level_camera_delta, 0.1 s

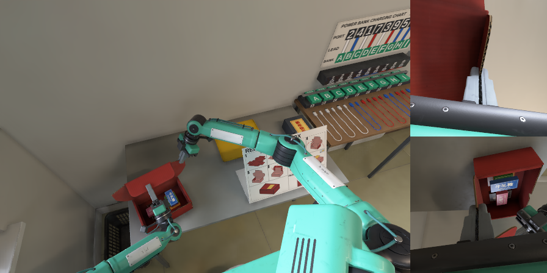R -158 875 565, -42 87 -26, 51 -1 -86, 2. L -287 868 428, -46 -41 79, 21 -91 -35, 2. Base. Camera 1872, -4 78 62, 100 5 0

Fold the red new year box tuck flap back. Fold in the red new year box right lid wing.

R500501500499500500498 L500503500501500502518 B500500500
